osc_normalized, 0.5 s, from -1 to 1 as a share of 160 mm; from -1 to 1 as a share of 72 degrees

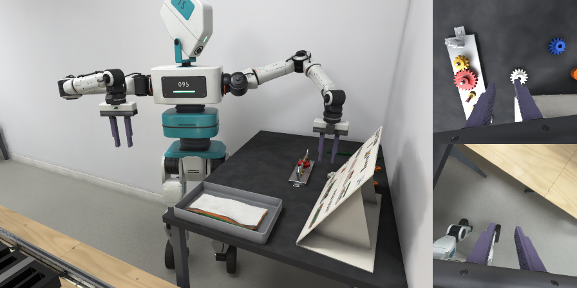R 382 -204 183, 0 -1 -100, 4 -100 1, 40. L 258 619 79, 0 -1 -100, 35 94 -1, 38. Base. Camera 1315 287 538, -93 -12 -35, -11 99 -3

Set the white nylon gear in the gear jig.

[0.000, 0.000, 0.000, 0.000, 0.000, 0.000, 0.38, 0.097, 0.167, -0.110, 0.002, -0.002, -0.004, 0.41, 0.000, 0.000, 0.000]
